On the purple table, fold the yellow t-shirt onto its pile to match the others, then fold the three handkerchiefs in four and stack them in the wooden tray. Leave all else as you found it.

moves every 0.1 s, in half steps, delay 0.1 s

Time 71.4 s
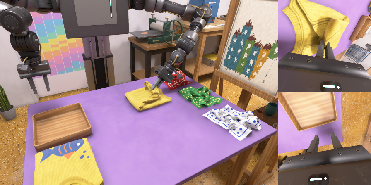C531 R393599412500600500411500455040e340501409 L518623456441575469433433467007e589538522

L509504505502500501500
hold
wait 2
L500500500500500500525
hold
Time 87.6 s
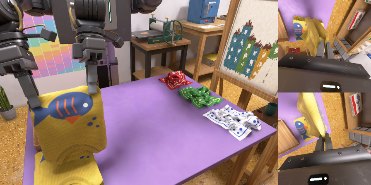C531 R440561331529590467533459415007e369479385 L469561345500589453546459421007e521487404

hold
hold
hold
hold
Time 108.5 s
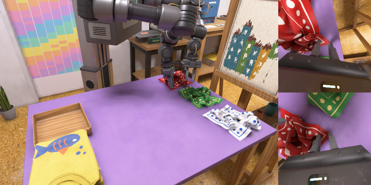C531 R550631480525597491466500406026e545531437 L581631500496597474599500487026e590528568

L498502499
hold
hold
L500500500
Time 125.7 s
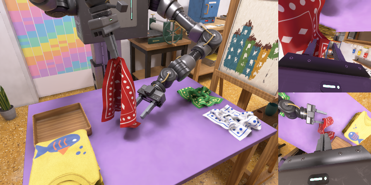C531 R479552392524597492469500405002e406472378 L496609383440538430576500435051e586561467

L495502496
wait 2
L500500500
L500500500500500500460
L500500500500500500460
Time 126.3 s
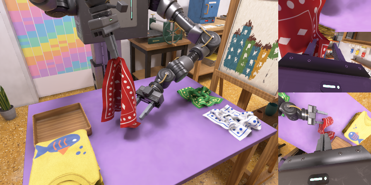C531 R479552392524597492469500405002e406472378 L495609382441538428578500437051e585562467

L500500500500500500460
L500500500500500500460
L500500500500500500471
hold
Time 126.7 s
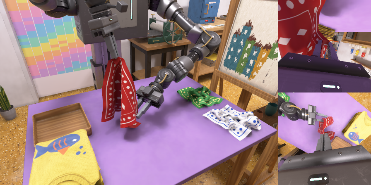C531 R479552392524597492469500405002e406472378 L495609382441538428577500437014e585562467

hold
hold
hold
hold
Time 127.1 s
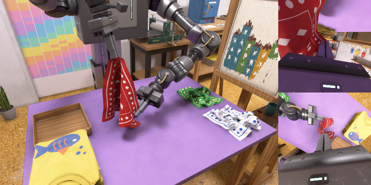C531 R479552392524597492469500405002e406472378 L495609382441538428577500437002e585562467

hold
hold
hold
L509498505502502497500
R501500498 L518494509504502495500
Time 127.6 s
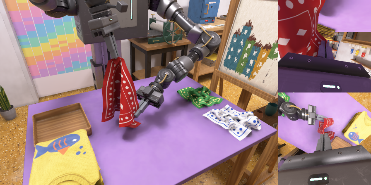C531 R479552392524597492469500405002e406472378 L495609382441538428577500437002e585562467

R504500498 L530488513506504492500
R505500496 L539486518509506489500
R506500495 L551480522511508486500
R507500490 L557476524513510483500e543424503
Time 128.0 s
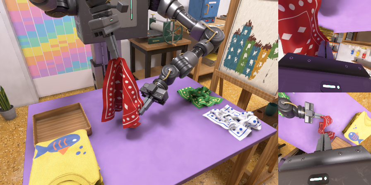C531 R480552391524597492469500405002e406472378 L501607384442544431576499435002e590557468

R509500489 L560470523516510482500e540416500
R510502487 L559470522516510482500e534416501
R511502486 L558468519515510481500
R512502484498500499500 L555466520514510478500
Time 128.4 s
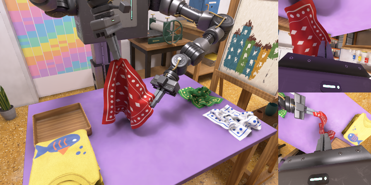C531 R482553389524597492469500405002e408473378 L514601390444558441571496429002e599537469

R512502481 L555462517514508475500
R513502480497500498500 L553458516514508473500
R515504477497500498500 L556456513513508470500
R517504475496500499500 L555454510514508468500
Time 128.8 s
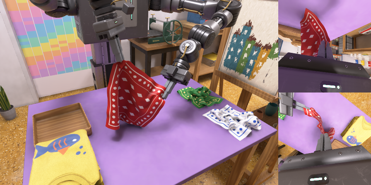C531 R485553385525596491469499405002e409474377 L526593393453573450566491425002e602521469

R518506471496500499500 L554450506514506468500e488406483
R520506467 L552446505513506470500e481406483
R521506466497500498500 L547446501513508470500
R521506466 L542446497513508467500
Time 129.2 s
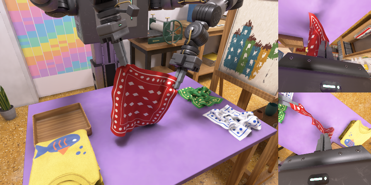C531 R488554379526596489469497405002e411475377 L535584395465584458560486422002e600507467

R522508464497500498500 L537446491513506467500
R523510460497500498500 L535444487513506467500
R526512457495500496500 L536442480513504467500
R524510455 L534444476512504469500
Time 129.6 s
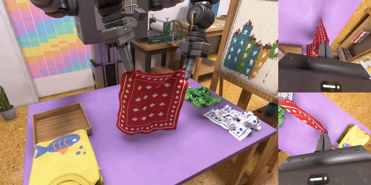C531 R493556372527595487469496405002e415478376 L544573394483593467553480417002e593491462

R522510459496500499500 L527450475509504472500
R520510465 L521456479508504476500
R517508475e517502501 L516466482507502480500e451460478
R512504481498502499500 L511476486505502486500e462470484
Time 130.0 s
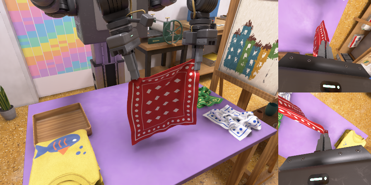C531 R498559363528595485469494405002e419481375 L550561388503597475546477414002e579478455

R506500489 L505488494
L501494498500500497500
R502500501
hold
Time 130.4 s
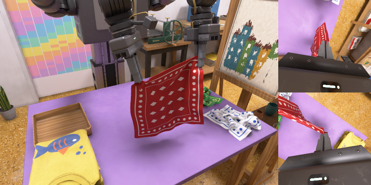C531 R500559361528595484468494405002e420481375 L551559387507597477544476414002e577476454

hold
L500500500
hold
hold
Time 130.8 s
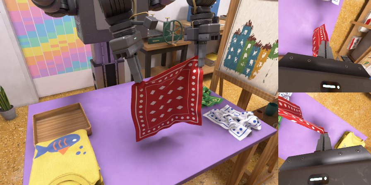C531 R500559361528595484468494405002e420481375 L551559387507597477545476414002e577476454

hold
hold
hold
hold
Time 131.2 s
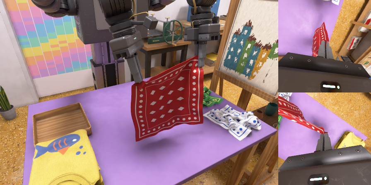C531 R500559361528595484469494405002e420481375 L551559387507597477545476414002e577476454

hold
R496502505 L498506506
R491506511502500501500 L497512513503500500500
R485512516506500502500 L497518520507502500500
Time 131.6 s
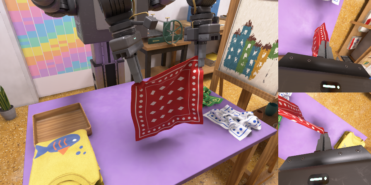C531 R500559361528595484469494405002e420481375 L551559387507597477545476414002e577476454

R481516521508500503500 L496524528510502500500
R478522526508500503500 L493532535512500501500
R474526533509498505500 L490538540512500501500
R475530536 L486540542510500500500
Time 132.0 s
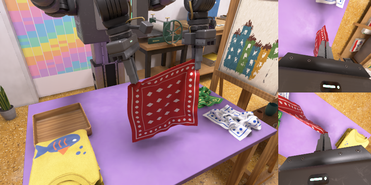C531 R496562365527596489469497405002e418482374 L550564393507598483544482412002e578478453

R477532540503500502500 L483538542
R478534541 L480538543503500500500
R478534541 L480538543
R478536541 L482538544
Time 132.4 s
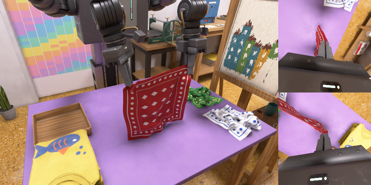C531 R491569373525596492469500405003e415486373 L547573401507599487544485412002e580482453

R478538541 L480538543e506514499
R480538540 L481536541
R478540541e501516496 L480536543
R477540543 L479536544
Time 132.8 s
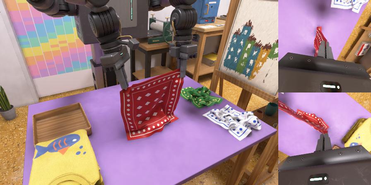C531 R487578383525596492469500405003e414491371 L542581411507599487544486412002e581487452

R477540543 L479536544
R478538541 L480536543
R478538541 L480538543
R478538541 L480536543
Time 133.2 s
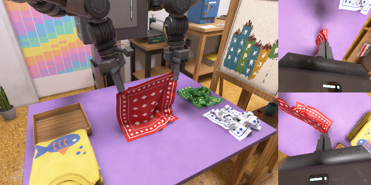C531 R483585391525596492469500405003e415495370 L538588418507599487544486412002e581491451

R478538541 L480536543
R477536543 L479536544
R477536543 L480536545
R477536543 L482536544
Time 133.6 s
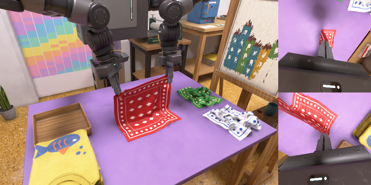C531 R478593399525596492469500405003e418501370 L534596427507599487545486412002e580497448

R478536541e527524501 L480536543e482526481
R480530535 L482530537
R482526529 L486526532
R487520523 L489520524
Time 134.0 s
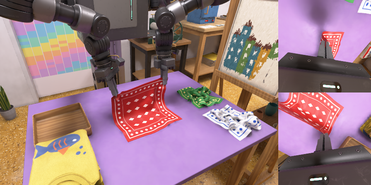C531 R473600408525596492469500405003e423507370 L529603436507599487544486412002e576504443

R492514517 L492514517
L497506510
R499502502
hold
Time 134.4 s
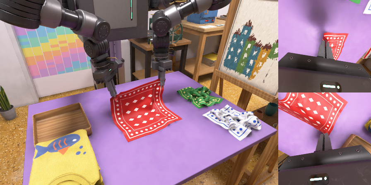C531 R472603411525596492469500405003e425509370 L528606439507599487544486412002e574506442

hold
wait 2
R502500494 L502502494502500501500
R507502488 L506502489505500504500
R513506480 L508504483508500503500
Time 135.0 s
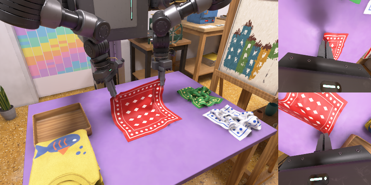C531 R472603411525596492469500405003e425510370 L528606439506599488544486412002e575506442

R519508472 L511508479508500503500
R522512464500502503500 L514512473511500506500
R523516460 L513514470512500507500
R525520461 L514516468514500508500
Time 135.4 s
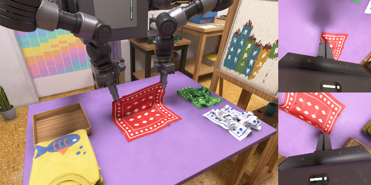C531 R476605406524597492469500405002e423511369 L530608435504600494545493411002e579507445

R524522463 L516520469514500508500
R521524466 L516522469514500508500
R518528466 L515526471514500508500
R517532468 L515528474515500509500
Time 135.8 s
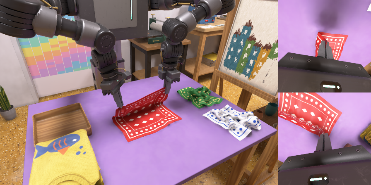C531 R481610398524597492469500405002e421515369 L533612429498600504545505411002e582511447

R517536468 L515532474517500508500
R518538471e503522500 L515534474517500508500
R518540471 L517534475517500508500
R516538469 L517532475517500508500
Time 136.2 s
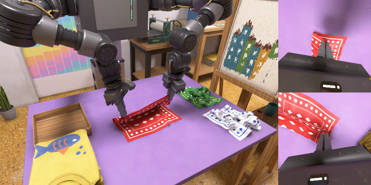C531 R484617391524597492469500405002e421521369 L536618423492598516544518412002e580517446

R516536469 L518530473517500508500e467520480
R519534469 L515530474518500509500
R519534469 L515528474518500509500
R516530472 L514524478517500508500
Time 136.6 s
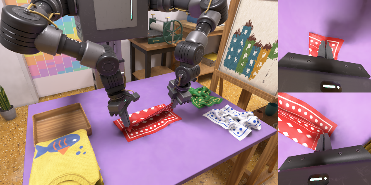C531 R489626384524597492469500405002e423527370 L540626417485594530542534416002e571524440

R514524478 L515518481514500505500
R511516483 L511514486509500505500
R506512489 L506510492508500503500
R504506495 L504504495
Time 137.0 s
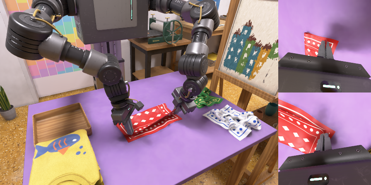C531 R491630380524597492469500405002e424530371 L542629413481591538541542419002e565527437

L501502498
hold
hold
hold
R498500499500500500524 L500500500500500500524
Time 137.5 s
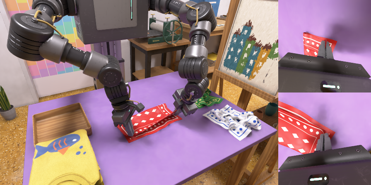C531 R492631380524597492469500405002e425531371 L543630413480590539541544420002e562529436

hold
hold
hold
hold
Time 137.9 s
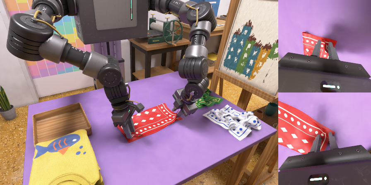C531 R492631379524597492469500405026e425531371 L543630413480590539541544420026e562529436

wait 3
R499488502 L503490492497500500500
R495478504 L508480483494500498500
R492466504 L512470474491500495500
R490464507500502497503 L512466471491502495504
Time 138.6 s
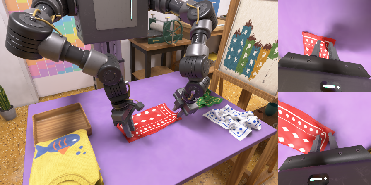C531 R491629380524597492469500405026e424529370 L544628411481591538541542419026e563527436

R491464511500508497500 L508468476490512500500
R493470520500514500507 L501472483491524505503e503484502
R493472525499518502500 L497474488491530508500e503486500
R495476529499518502503 L494476488493532510504e494478498
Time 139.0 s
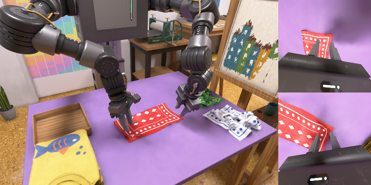C531 R489622382525596490464500407033e422525369 L545622406484593533534536413033e564522436

R497480533499518502500 L490478487491532508500e492474497
R497482533499520502504 L485480486491532508503e491478495
R500484533499520502500 L484484488491530508500e492480497
R499490534499518502504 L484490488493530510504
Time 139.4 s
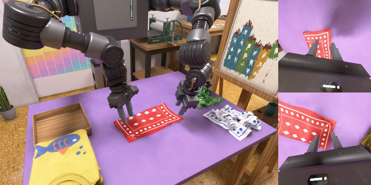C531 R488617388522596486451499413040e426522370 L543617403485594531511532406040e563517435

R503492532499518502500 L484492488493530510500
R504496531500518500500 L483494489491530508500e497500498
R505496526500518500500 L483496489491532508500
R505498526500516500500 L483498489494532508500
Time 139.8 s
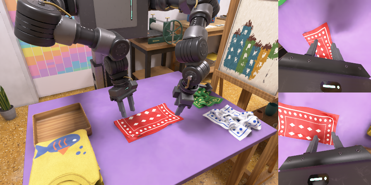C531 R489615395520596483440498420044e433521372 L540615401486595528488527404044e561516434

R508500526500516500500 L481500488494532508500
R509502527502516501500 L479500489494532508500
R512502527502514501500 L479500489494532508500
R512502527500514500500 L479502489494530508500e482506494
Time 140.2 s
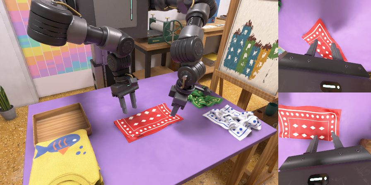C531 R490615400518597481431498428044e440522374 L536615399486595527464521409044e557515433

R513502525500514500500e542496517 L477502487494530508500e480510493
R516502528501514498500e547482521 L474504488494532508500
R519502527501516498500e550480523 L475504486494532508500
R519506527500516500500e549490525 L474506488494532508500e476508495
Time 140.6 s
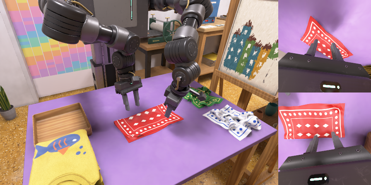C531 R493616406516597480424499435044e449520378 L531616396487596526443514419044e553516431

R521506526500514500500 L474506485492532507500e476512495
R522508524500514500500 L471508485492532507500e475516493
R525510524500516500500 L471510485494532508500e472520491
R525510524500516500500 L471510485495530506500
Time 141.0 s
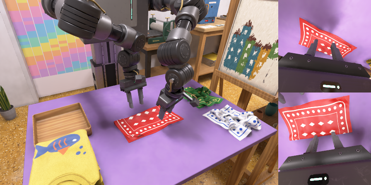C531 R497617411514597478417499444044e458520383 L526617393488596524426507434044e547518430

R523510523501512498500e533506526 L474510488495528506500
R521508519501510498500e530496523 L479510489495524506500e475514496
R515508514500508500500e527492521 L483510492496518505500e483518499
R511506509500506500500e519494515 L488506493498512503500
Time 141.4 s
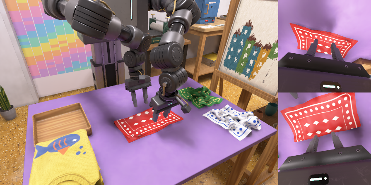C531 R502619416512597477412500452044e465521388 L521619390488596524413501450044e541521429

R506504505e510496507 L494502495
Re503496502
hold
hold
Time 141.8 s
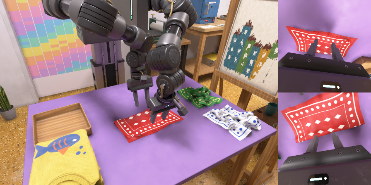C531 R504620417512597477411500455044e468520390 L519620389488596523411500455044e539523428

R502504501 L500506503
R501510498 L499512504
R502518497 L501518506
R502522494 L501522506
